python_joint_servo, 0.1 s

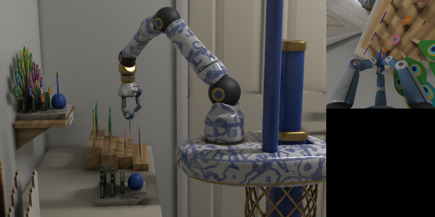R joints 35 38 -21 90 15 55 -61, 392 -387 949, 0 0 -100, 100 0 0, 0, tips 0 -9 145, 5 3 145, -5 3 145. Torso joints 551. Base. Camera 394 1620 1394, -7 -98 -20, -100 8 -1
arm.servo_j([0.609, 0.657, -0.363, 1.572, 0.268, 0.964, -1.061])
arm.gripper.move(0.000)
arm.move_thumb(0.000, -0.009, 0.145)
arm.move_index(0.005, 0.003, 0.145)
arm.move_middle(-0.005, 0.003, 0.145)
torso.move(0.551)
base.move(0.000, 0.000, 0.000)

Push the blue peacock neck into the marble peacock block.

arm.servo_j([0.524, 0.529, -0.372, 1.748, 0.240, 0.920, -1.002])
arm.gripper.move(0.043)
arm.move_thumb(0.000, 0.020, 0.124)
arm.move_index(-0.030, -0.017, 0.108)
arm.move_middle(0.030, -0.017, 0.108)
